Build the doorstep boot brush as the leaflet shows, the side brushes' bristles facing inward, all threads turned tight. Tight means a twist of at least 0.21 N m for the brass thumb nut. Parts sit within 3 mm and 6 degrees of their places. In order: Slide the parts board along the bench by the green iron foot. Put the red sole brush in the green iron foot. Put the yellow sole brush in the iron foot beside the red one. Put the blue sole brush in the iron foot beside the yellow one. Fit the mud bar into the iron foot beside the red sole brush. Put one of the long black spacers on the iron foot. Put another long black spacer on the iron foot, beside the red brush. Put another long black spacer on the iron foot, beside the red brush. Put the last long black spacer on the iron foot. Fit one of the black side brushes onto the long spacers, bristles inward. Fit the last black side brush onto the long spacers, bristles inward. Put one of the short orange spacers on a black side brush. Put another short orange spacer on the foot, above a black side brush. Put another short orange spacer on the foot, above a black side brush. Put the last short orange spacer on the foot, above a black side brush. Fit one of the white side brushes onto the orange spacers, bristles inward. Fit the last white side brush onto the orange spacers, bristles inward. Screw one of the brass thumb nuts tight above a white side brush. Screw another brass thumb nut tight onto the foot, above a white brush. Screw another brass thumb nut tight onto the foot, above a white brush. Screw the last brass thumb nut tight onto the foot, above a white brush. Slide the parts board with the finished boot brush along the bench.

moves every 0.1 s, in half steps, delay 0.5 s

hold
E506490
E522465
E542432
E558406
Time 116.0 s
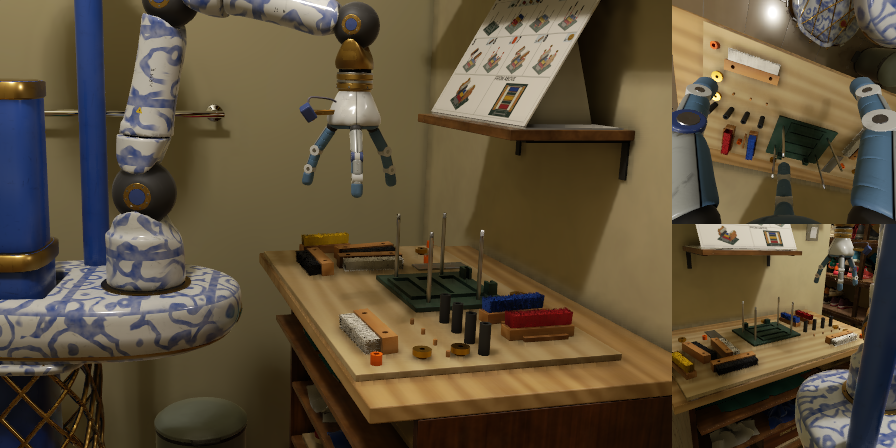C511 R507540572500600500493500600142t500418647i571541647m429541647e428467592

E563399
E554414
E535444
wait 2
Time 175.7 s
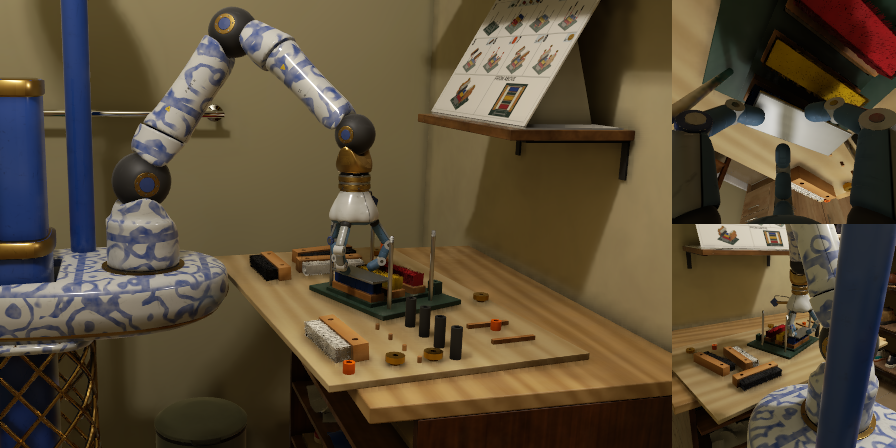C511 R509585604502600495559495420056t500465637i532517638m468518638e448478639

R484486482502412504500
R484486482502408504500
R484486480502408504500
R484488480502408504500
R484488482502408502500
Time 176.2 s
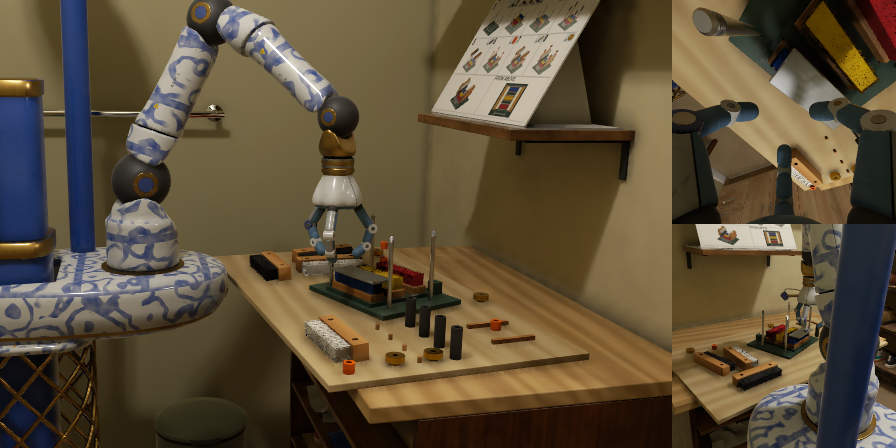C511 R501578598502600496582496443058t500463638i532519638m468519639e438473633

R486488482502412502500
R488488486502428502500
R491492491502450502500
R495496495502474500500
R498498498500490500500
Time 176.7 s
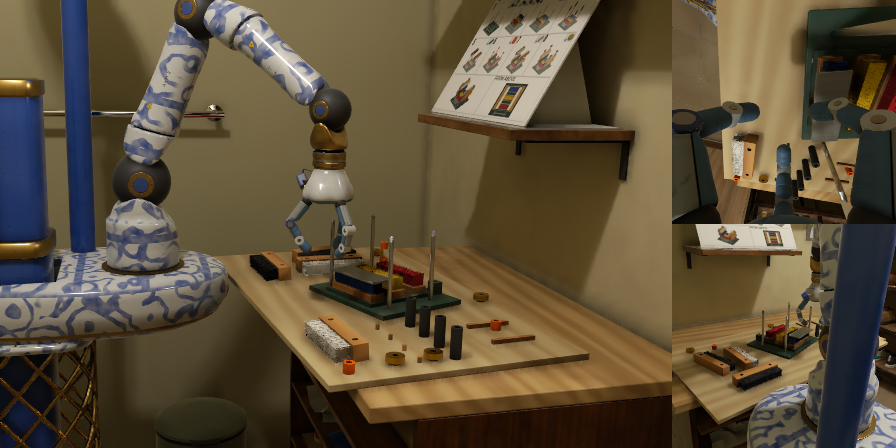C511 R497574593501600499597500523058t500463638i532519638m468518639e434471627

hold
hold
Rt500499501
Rt500493504i505503504m495503503
Rt500479509i517510509m483510508
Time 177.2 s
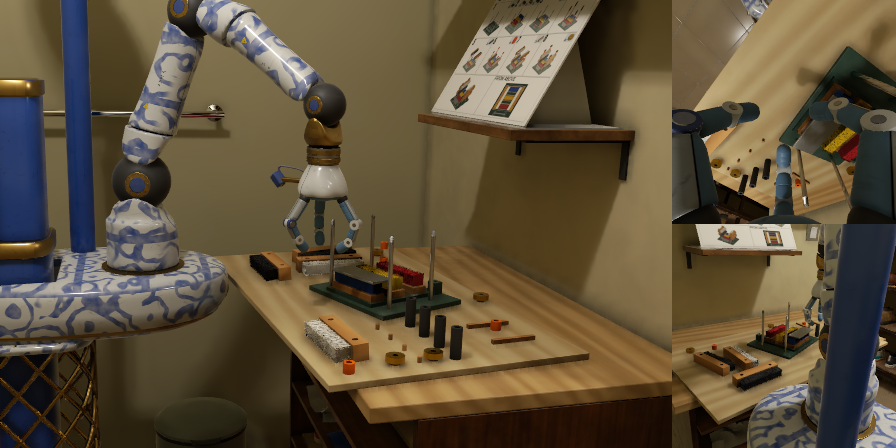C511 R495573591500600500581500559058t500463638i532519638m468518639e432470625

Rt500467509i528516509m473516509
Rt500465504i531518504m469518504
Ri522513499m478513499
Rt500489498m488507498
Rt500495499i504502499
hold
Rt500500499
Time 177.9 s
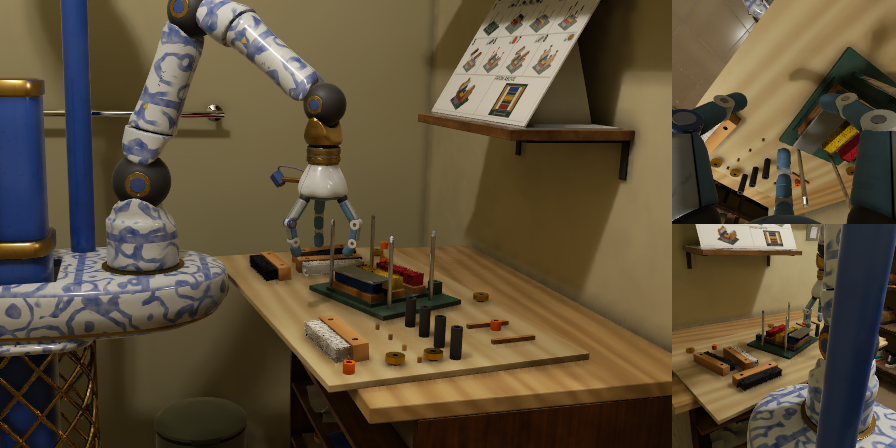C511 R495573591500600500581500559111t500435649i554532648m446531648e432470625

R502502500502500498500t500505500i497498500m503498500
R502504500505500493500t500510500i492495500m508495500
R502506500507500489500t500512500i490494500m510494500
R502506500510500485500t500510500i491494500m510495500
R506508501512500483500t500507500i491495500m510495500
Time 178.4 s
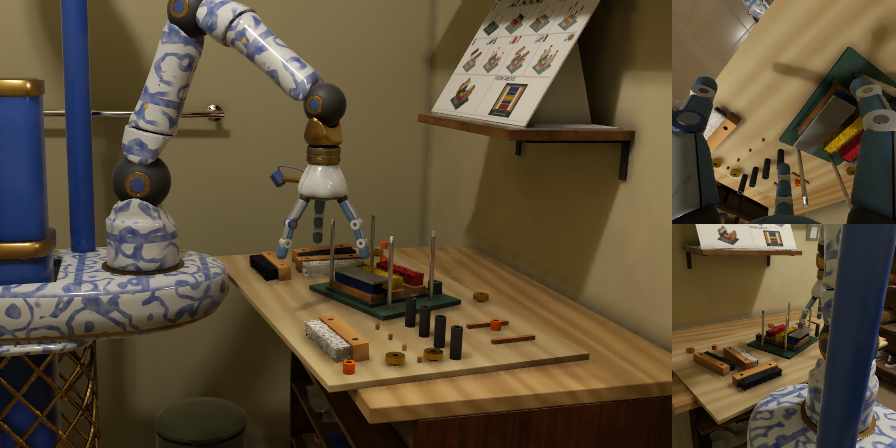C511 R495573591500600500581500559142t500417647i571541647m429541646e432470625

R504508500512500483500t500505500i491495500m510494500
R504508500512500485500t500505500i491495500m510494500
R504506502512500485500t500506500i491495500m510494500
R504508500512500483500t500507500i491495500m510494500
R504508500510502483500t500508500i490494500m510494500
